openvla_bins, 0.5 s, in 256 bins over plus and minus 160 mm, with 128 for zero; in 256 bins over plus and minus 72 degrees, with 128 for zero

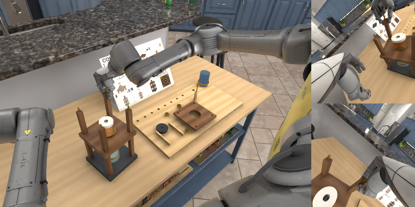R -192 -34 865, -2 76 65, -75 -44 49, 5, tips 16 34 134, 17 62 135, 7 48 67, -12 46 60. L -361 137 709, -2 76 65, 28 63 -73, 60, tips 12 -13 134, 26 -89 135, 7 -89 135, -11 -44 71. Base. Camera 836, 2 -76 -65

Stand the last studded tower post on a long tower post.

127 135 134 129 129 130 0 128 128 128 128 128 128 128 128 128 128 128 128 128 128 128 128 128 128 148 128 128 128 128 128 128 128 128 128 128 128 128 128 128 128
